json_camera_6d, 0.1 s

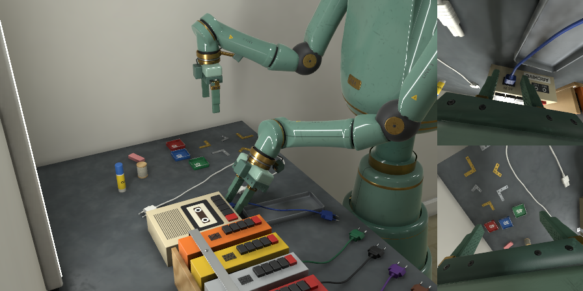R -23 -132 1443, 3 88 48, 26 45 -85, 110. L 38 148 1251, -50 85 19, 42 42 -80, 42. Base. Camera 1548, -3 -88 -48
{"right": {"position": [-0.023, -0.132, 1.443], "rotation": [0.965, -0.150, 0.216, 0.261, 0.454, -0.852], "gripper": 0.110}, "left": {"position": [0.038, 0.148, 1.251], "rotation": [0.761, 0.322, 0.564, 0.417, 0.423, -0.804], "gripper": 0.042}, "base": [0.000, 0.000, 0.000]}

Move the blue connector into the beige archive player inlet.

{"right": {"position": [-0.023, -0.132, 1.443], "rotation": [0.965, -0.150, 0.216, 0.261, 0.454, -0.852], "gripper": 0.110}, "left": {"position": [0.046, 0.133, 1.248], "rotation": [0.761, 0.321, 0.564, 0.418, 0.423, -0.804], "gripper": 0.049}, "base": [0.000, 0.000, 0.000]}
